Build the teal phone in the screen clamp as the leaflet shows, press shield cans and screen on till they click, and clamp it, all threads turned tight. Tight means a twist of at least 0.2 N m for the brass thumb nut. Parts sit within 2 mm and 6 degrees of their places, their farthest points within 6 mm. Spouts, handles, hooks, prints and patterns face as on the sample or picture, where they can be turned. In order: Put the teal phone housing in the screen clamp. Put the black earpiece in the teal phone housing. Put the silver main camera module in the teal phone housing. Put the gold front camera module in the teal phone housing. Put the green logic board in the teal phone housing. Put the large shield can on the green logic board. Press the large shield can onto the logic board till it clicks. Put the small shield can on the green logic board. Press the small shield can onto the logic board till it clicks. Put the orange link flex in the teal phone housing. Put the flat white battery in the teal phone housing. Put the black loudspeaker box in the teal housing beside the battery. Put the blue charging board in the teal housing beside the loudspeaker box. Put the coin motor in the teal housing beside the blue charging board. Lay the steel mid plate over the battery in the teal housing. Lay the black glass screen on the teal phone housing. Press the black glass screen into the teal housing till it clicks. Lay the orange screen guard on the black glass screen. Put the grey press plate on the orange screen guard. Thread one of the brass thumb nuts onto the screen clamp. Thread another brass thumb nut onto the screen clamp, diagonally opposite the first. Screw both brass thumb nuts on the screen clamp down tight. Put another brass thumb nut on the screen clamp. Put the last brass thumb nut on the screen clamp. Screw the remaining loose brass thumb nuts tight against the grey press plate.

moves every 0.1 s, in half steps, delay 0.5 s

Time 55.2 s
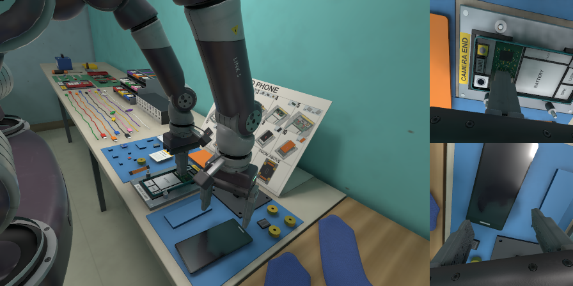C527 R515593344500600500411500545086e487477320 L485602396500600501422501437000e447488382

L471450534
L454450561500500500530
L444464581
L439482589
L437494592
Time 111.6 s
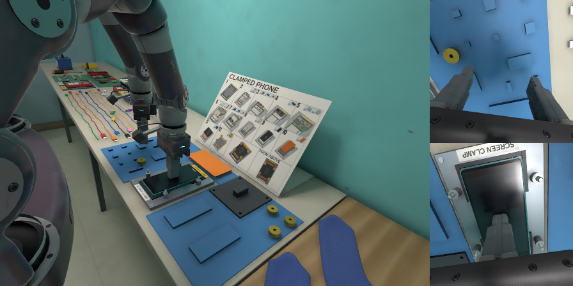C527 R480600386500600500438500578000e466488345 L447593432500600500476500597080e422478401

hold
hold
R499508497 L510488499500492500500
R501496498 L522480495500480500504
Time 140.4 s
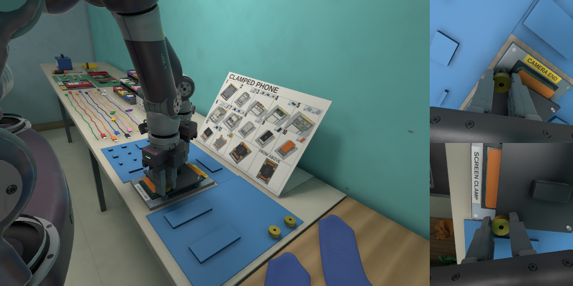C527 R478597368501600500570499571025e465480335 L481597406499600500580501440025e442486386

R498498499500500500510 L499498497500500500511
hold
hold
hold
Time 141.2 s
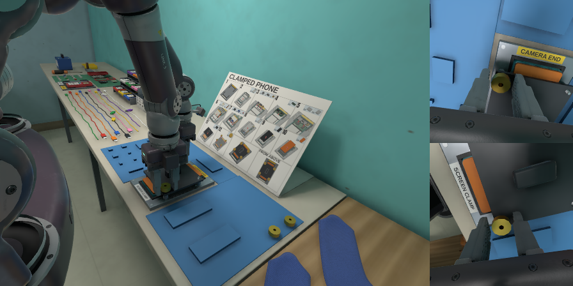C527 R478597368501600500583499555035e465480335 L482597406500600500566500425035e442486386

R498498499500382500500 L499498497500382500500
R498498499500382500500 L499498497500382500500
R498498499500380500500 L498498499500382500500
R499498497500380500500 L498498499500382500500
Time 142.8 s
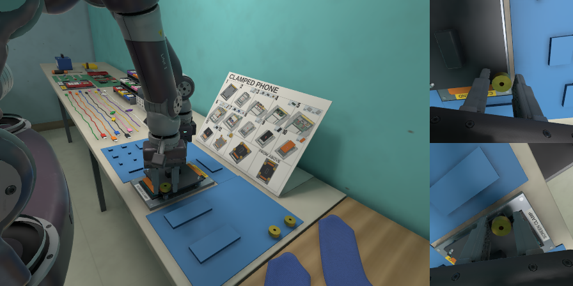C527 R478597368500600500411500455035e465480335 L482597406500600500444500583035e442486386

R499498497500510500500 L499498497500508500500
R499498497500550500500 L499498497500548500500
R499498497500594500500 L499498497500594500500
R499498497500614500500 L499498497500614500500
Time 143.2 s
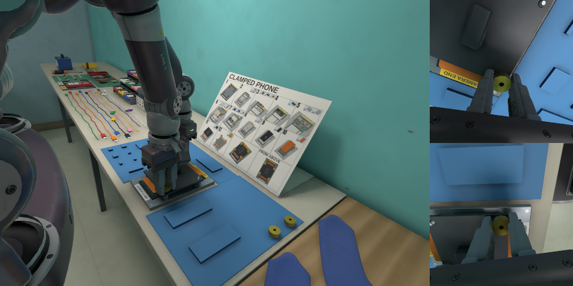C527 R478597368501600501433501426024e465480335 L482597406500600500419500558025e442486386

R499498497500618500500 L499498497500618500500
R499498497500618500500 L499498497500618500500
R499498497500620500500 L499498497500618500500
R499498497500620500500 L499498497500616500500
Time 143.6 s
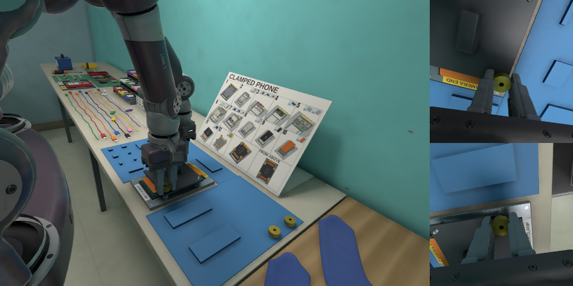C527 R478597368501600500411501455024e465480335 L482597406500600500444500583024e442486386

R499498497500618500500 L499500497500618500500
R499498497500618500500 L501500498500618500500
R498498499500620500500 L501500498500618500500
R498498499500618500500 L501498498500618500500
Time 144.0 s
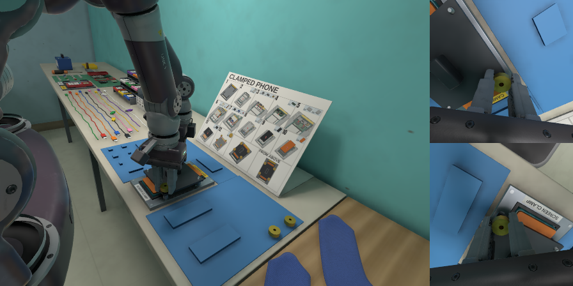C527 R478597368501600500405501530024e465480335 L482597406500600500518500598024e442486386

R498498499500618500500 L501498498500618500500
R498498499500620500500 L501498498500618500500
R498498499501616498500 L501498498500614500500
R498498499501598498500 L501498498500598500500
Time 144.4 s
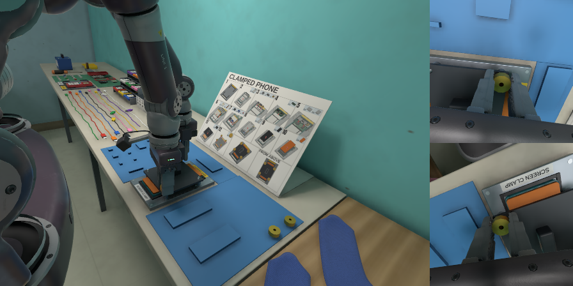C527 R478597368500600500463500593024e465480335 L481597406500600501587500549024e442486386

R498498499500576500500 L501498498500574500500
R498498499500542500500 L501498498500542500500
R498498499500514500500
hold
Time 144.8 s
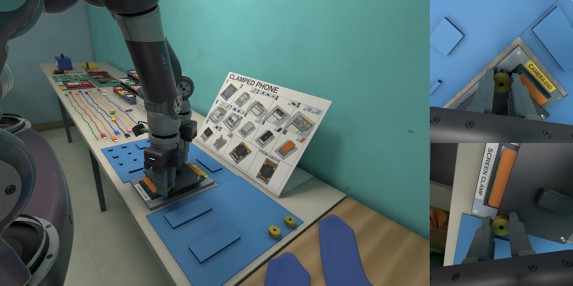C527 R478597368500600500549500587024e465480335 L481597406500600501593500464024e442486386

hold
R498498499500500500511 L501498498500500500511
hold
hold
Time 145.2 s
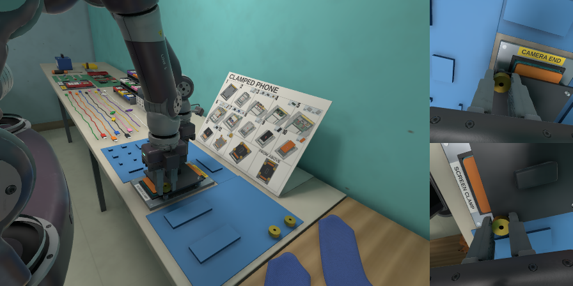C527 R478598368500600500583500556024e465480335 L481597406500600500567500426024e442486386

hold
R499498497500472500500 L498498499500472500500
R499500497500426500500 L498500499500426500500
R498500499500394500500 L498500499500392500500
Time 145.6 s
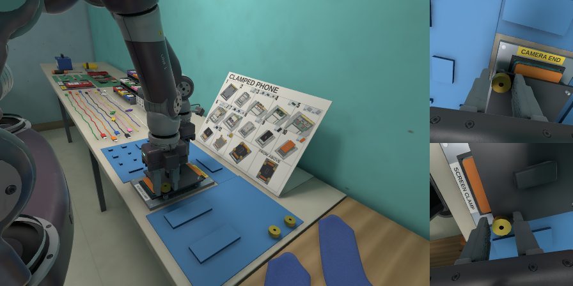C527 R478597368500600500583500556035e465480335 L482597406500600500567500426035e442486386

R498498499500382500500 L498498499500382500500
R498498499502380501500 L498498499500382500500
R498498499502382501500 L499498497500382500500
R499498497500382500500 L499498497500382500500
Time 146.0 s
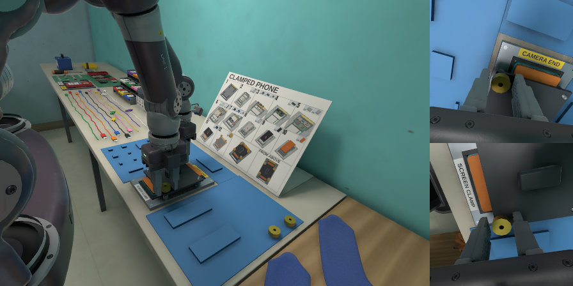C527 R478598367500600500566500575035e465480335 L482597406500600500583500445035e442486386

R499498497500382500500 L498498499500382500500
R498498499500380500500 L498498499500382500500
R500500500500380500500 L498498499500382500500
R500500500500382500500 L499498497500382500500
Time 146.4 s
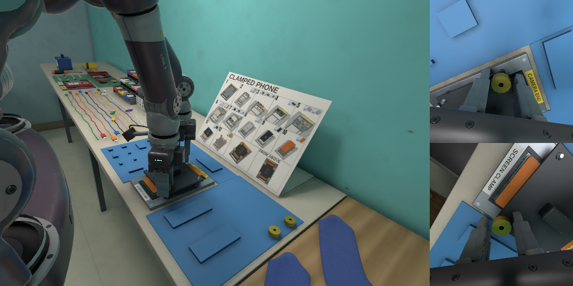C527 R478598368500600501484499599035e465480335 L482598406500600500595500530035e442486386

R499498497501382498500 L501498498500382500500
R499498497501382498500 L500498500500382500500
R498498499500380500500 L498498499500382500500
R498498499500392500500 L498498499500392500500
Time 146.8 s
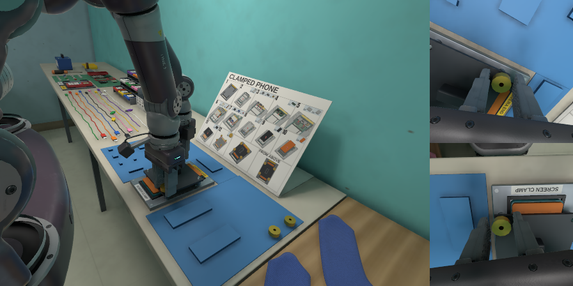C527 R478597368500600500419500559035e465480335 L482597406500600500548500588035e442486386

R498498499500414500500 L498498499500414500500
R499498497500444500465 L498498499500444500465
R499498497500474500500 L499498497500474500500
R499500497 L499498497
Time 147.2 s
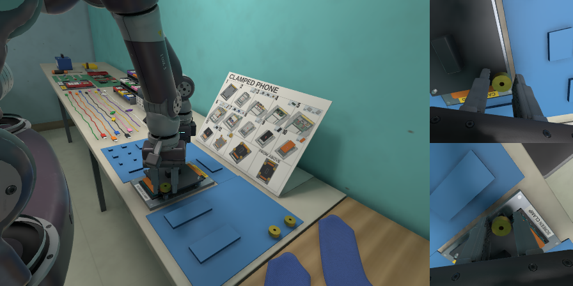C527 R478598368500600501407500464035e465480335 L482597406500600500452500588035e442486386

hold
R499500497500528500500 L499498497500528500500
R499500497500576500500 L499498497500574500500
R499500497500608500500 L499498497500608500500
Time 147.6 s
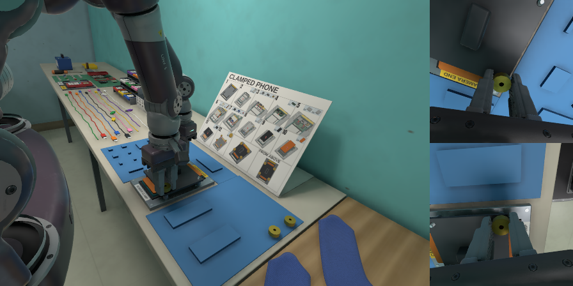C527 R478597368500600500431500427025e465480335 L482597406500600500419500559025e442486386

R499500497500616500500 L499498497500618500500
R499500497500618500500 L499498497500618500500
R498500499500618500500 L499498497500618500500
R498500499500620500500 L499498497500620500500
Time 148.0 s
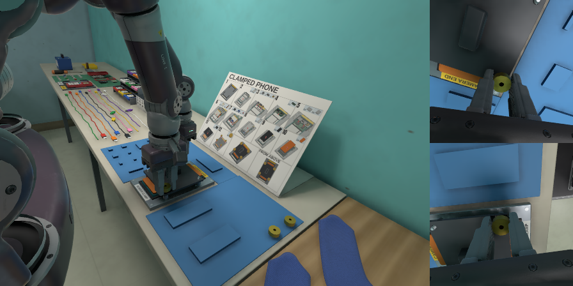C527 R478597368500600501421500438025e465480335 L482597406500600500428500570025e442486386

R498500499500620500500 L499498497500618500500
R498500499500618500500 L499498497500618500500
R498500499500618500500 L499498497500618500500
R499500497500620500500 L501498498500620500500
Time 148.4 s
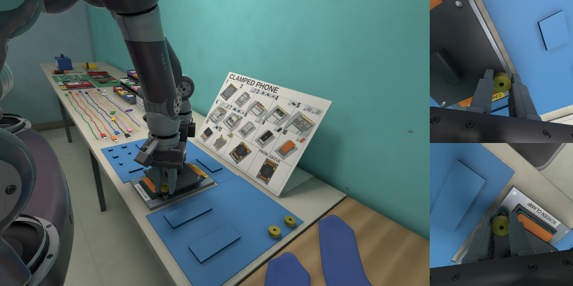C527 R478597368500600501405500531024e465480335 L482597406500600501519499598025e442486386

R499500497500618500500 L500498500500618500500
R499500497500618500500 L500498500500618500500
R499500497500618500500 L500498500500618500500
R499500497500608500500 L501498498500608500500
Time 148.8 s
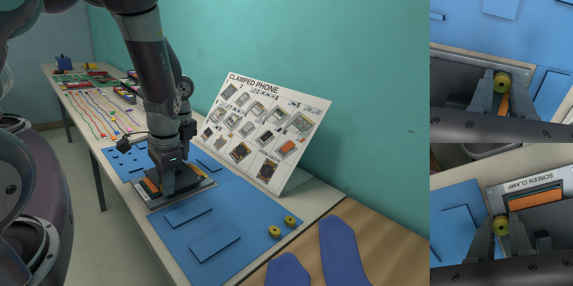C527 R478598368501600500465500594024e465480335 L482597406500600500588499548025e442486386

R499500497500588500500 L501498498500586500500
R499500497500558500500 L501498498500558500500
R499500497500526500500
L501498498501506498500
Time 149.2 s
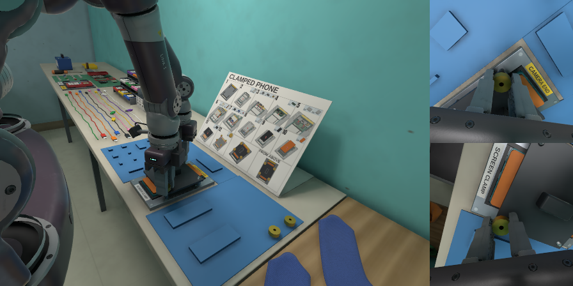C527 R478598368501600500550499587024e465480335 L481597406500600500592500462025e442486386

hold
hold
R499500497500498500511 L501498498500500500510
hold
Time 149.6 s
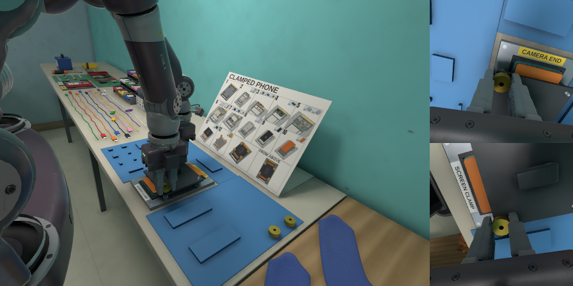C527 R478598368501600500583499556024e465480335 L481598406500600500567500426025e442486386

hold
hold
hold
hold
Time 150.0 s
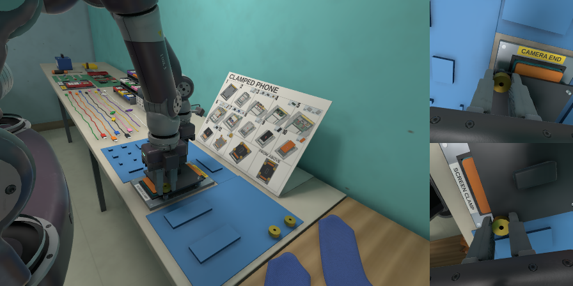C527 R478598368501600500583499556024e465480335 L481597406500600500566500425027e442486386

hold
hold
R498498499500492500500 L498498499500490500500
R498498499500452500500 L498498499500450500500
R498498499500408500500 L498500499500406500500
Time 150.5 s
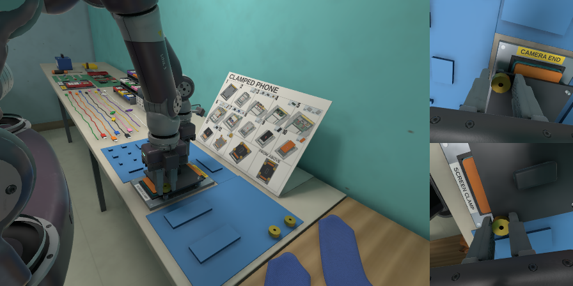C527 R478598368501600500583500556032e465480335 L482597406500600500566500425035e442486386

R498498499500384500500 L498500499500386500500
R498498499500380500500 L498498499500382500500
R500498500500382500500 L501498498500382500500
R500498500500382500500 L501498498500382500500
